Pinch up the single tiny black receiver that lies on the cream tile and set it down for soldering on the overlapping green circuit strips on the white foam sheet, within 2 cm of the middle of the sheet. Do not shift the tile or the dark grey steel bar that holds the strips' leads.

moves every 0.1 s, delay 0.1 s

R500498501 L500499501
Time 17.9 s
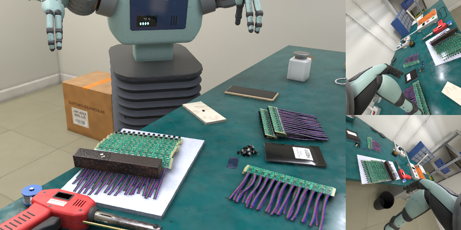C523 R432545460500600500520500402080t513490603i518589604m503590605e362510519 L542537473500600500480500598081t513510603i518411604m503410605e602510530

Rm500499500
Ri498500500m500484499
Ri496500500m500463488
Ri496500500m501452468
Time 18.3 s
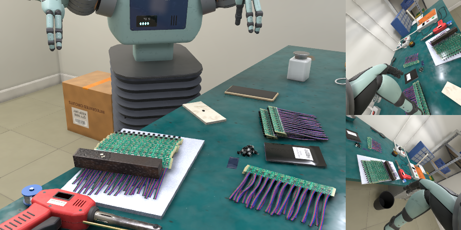C523 R432545460500600500520500402080t513490603i518589604m503586605e362510519 L542537473500600500480500598081t513510603i518411604m503410605e602510530

Ri497500500m502462462
Rm502482471
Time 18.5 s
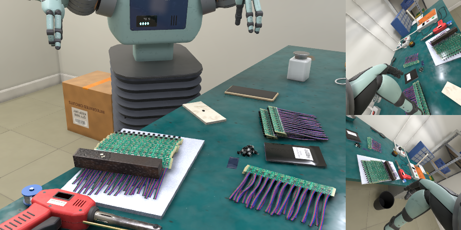C523 R432545460500600500520500402069t513490603i515589604m504555595e362510519 L542537473500600500480500598081t513510603i518411604m503410605e602510530

hold
Rm500498494
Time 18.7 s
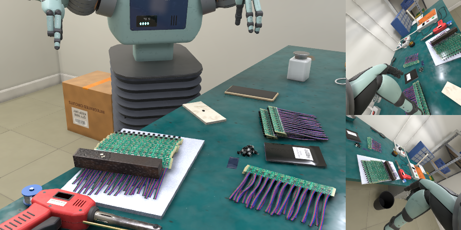C523 R432545460500600500520500402061t513490603i513589604m505537570e362510519 L542537473500600500480500598081t513510603i518411604m503410605e602510530

Rm500500496
R505500503500497500500t500506501i499495501m500500497
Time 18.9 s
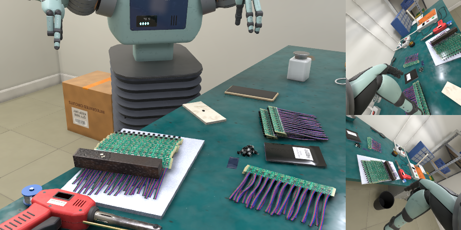C523 R432545460500600500520500402060t513490603i513589604m505537566e362510519 L542537473500600500480500598081t513510603i518411604m503410605e602510530

R513503504500492500500t500509500i499490498
R522506506499488500500t500511495i500488494
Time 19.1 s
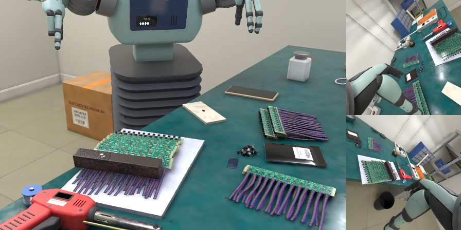C523 R433545461500600500521501402059t513490604i513588604m505537563e362511519 L542537473500600500480500598081t513510603i518411604m503410605e602510530

R529508507499484499500t500513489i500487488
R532509508500482499500t500512487i500489488
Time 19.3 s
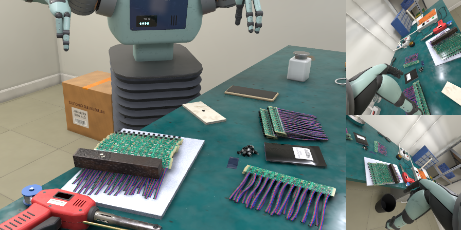C523 R438547462500600500530500405047t513498604i513578603m505537563e363514515 L542537473500600500480500598081t513510603i518411604m503410605e602510530

R533510509500482499500t500511490i500490492
R534510509500482499500t501511495i501490497
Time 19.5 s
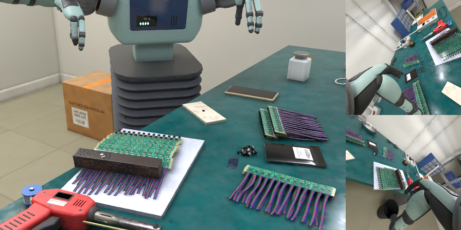C523 R446550464500600500546500411032t513508594i513569593m505537563e367521508 L542537473500600500480500598081t513510603i518411604m503410605e602510530

R534510509499481499500t501510498i501490499
R534511509499481499500t501512499i501488500
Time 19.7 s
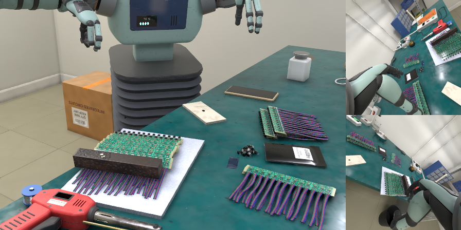C523 R452552465501600500555500417026t513512591i513565591m505537563e369523505 L542537473500600500480500598081t513510603i518411604m503410605e602510530

R534511509500482499500t501509500i501495500
R534511508500482499500i501495500
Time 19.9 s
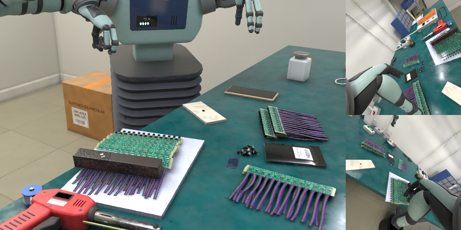C523 R462555467501600500569499428014t514520590i514557591m505537563e376531498 L542537473500600500480500598081t513510603i518411604m503410605e602510530

R533512508500482499500t500504500
R533512508500482499500t499495499i500496499e527526483
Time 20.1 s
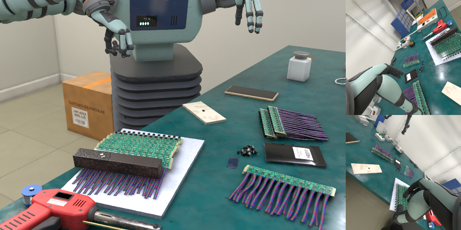C523 R467558468502600500577499436010t514523591i515556592m505537563e378533495 L542537473500600500480500598081t513510603i518411604m503410605e602510530

R533512508499482499500t500501498i501491497m500500498e529526485
R533512509499481499500t501501500i500499500m500500499e529524487
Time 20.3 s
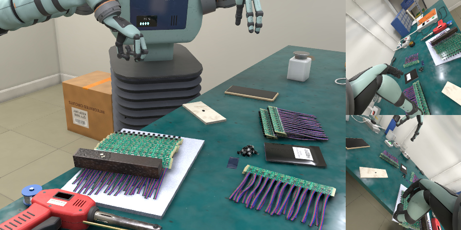C523 R475561470502600500585498447008t514524591i515554591m505537563e384538492 L542537473500600500480500598081t513510603i518411604m503410605e602510530

R532513509500481499500t501504499i501497499
R532514508500482499500t501509497i501494497m500500498
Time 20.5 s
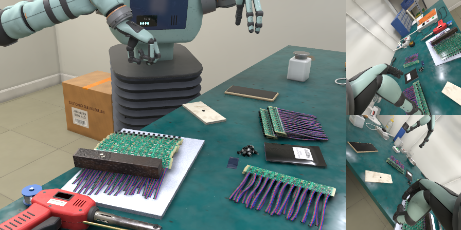C523 R482564471503600500592498460006t514524590i515549590m505537561e391543489 L542537473500600500480500598081t513510603i518411604m503410605e602509530

R532515508499482499500t500499500i500502501m500500501
R531515508499482499500t500499501i499505502
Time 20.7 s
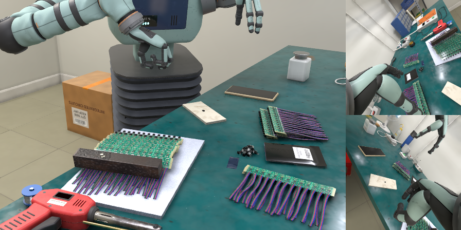C523 R491568473503600501597497477001t515528589i516547589m505537561e400549485 L542537473500600500480500598081t513510603i518411604m503410605e602509530

R530516508500482499500
R530517508500482499500
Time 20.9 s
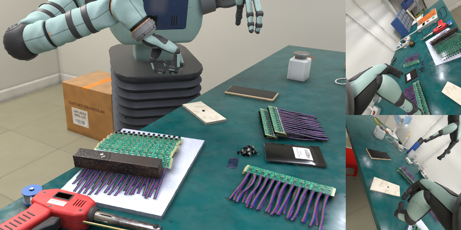C523 R497571474503600501599497487004t515527589i515550590m505537562e404551485 L542537473500600500480500598081t513510603i518411604m503410605e602509530

R530518508499482499500
R528519508499482499500e532519502
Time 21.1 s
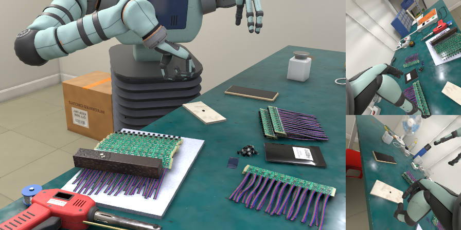C523 R505576476504600502600496505006t515526590i515553592m505537562e414556484 L542537473500600500480500598081t513510603i518411604m503410605e602509530

R526520507499482499500
R522519506500482499500
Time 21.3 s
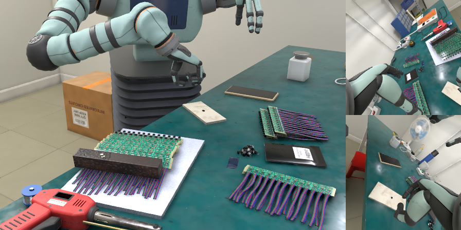C523 R510580477504600502599496516006t515526590i515554592m505537562e418558484 L542537473500600500480500598081t513510603i518411604m503410605e602509530

R517517504500482499500
R512514503499487499500
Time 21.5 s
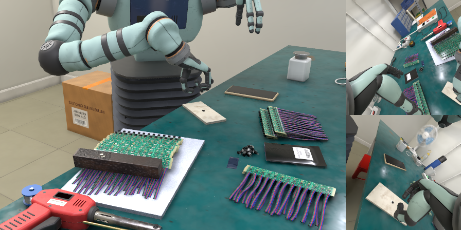C523 R515585479504600502595495530006t515526590i515554592m505537562e424561485 L542537473500600500480500598081t513510603i518411604m503410605e602509530

R508510503
R504505503
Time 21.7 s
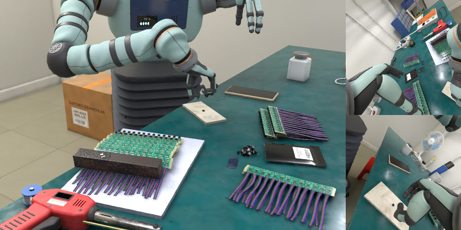C523 R518588479504600503592495540006t515526590i515554592m505537562e428562485 L542537473500600500480500598081t513510603i518411604m503410605e602509530

hold
L499498501
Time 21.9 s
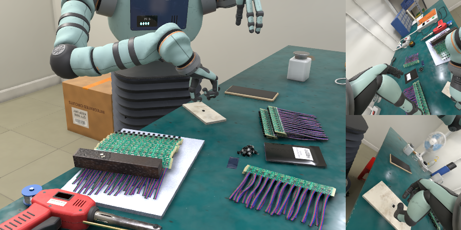C523 R520590480504600502591495541006t515526590i515554592m505537562e430563486 L542537473500600500480500598081t513510603i518411604m503410605e602509530

hold
hold
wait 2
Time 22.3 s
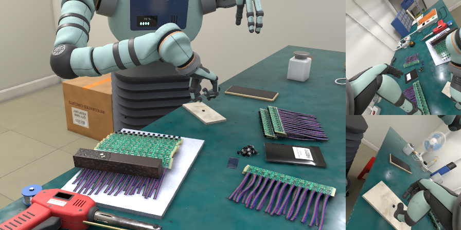C523 R520590480505600502591495540006t515526590i515554592m505537562e430563486 L542537473500600500480500598081t513510603i518411604m503410605e602509530

R498497501
hold
hold
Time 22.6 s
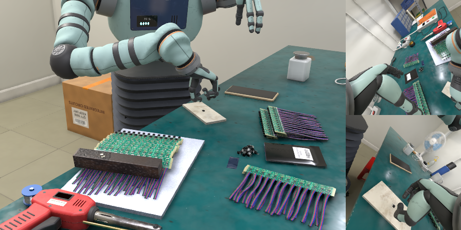C523 R519590480505600502591495540006t515526590i515554592m505537562e429563486 L542537473500600500480500598081t513510603i518411604m503410605e602509530

hold
R500504501
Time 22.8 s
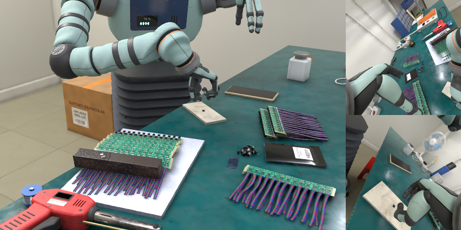C523 R519590480505600502591495540006t515526590i515554592m505537562e429563486 L542537473500600500480500598081t513510603i518411604m503410605e602509530

R500510501
R500512501
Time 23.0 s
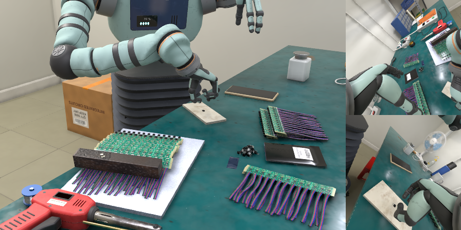C523 R520591480505600502591495540006t515526590i515554592m505537562e429564486 L542537473500600500480500598081t513510603i518411604m503410605e602509530

R499512501
R499510501
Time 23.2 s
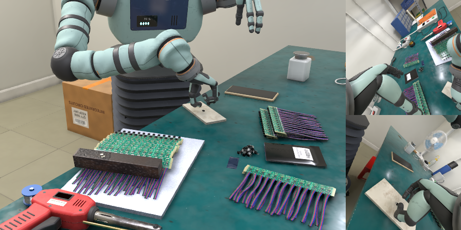C523 R520594480505600502591495540006t515526590i515554592m505537562e429565487 L542537473500600500480500598081t513510603i518411604m503410605e602509530

R499506501
R499502501
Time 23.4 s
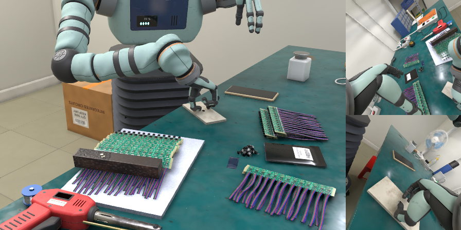C523 R520597480505600502591495540006t515526590i515554592m505537562e429567488 L542537473500600500480500598081t513510603i518411604m503410605e602509530

hold
R500499501
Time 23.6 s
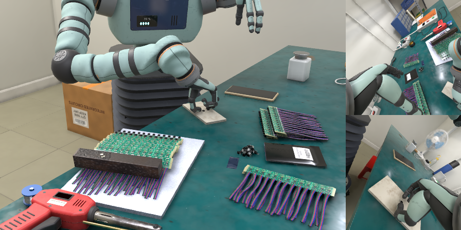C523 R519597480505600502591495540006t515526590i515554592m505537562e429567488 L542537473500600500480500598081t513510603i518411604m503410605e602509530

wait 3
Rt500505500i501495500
hold
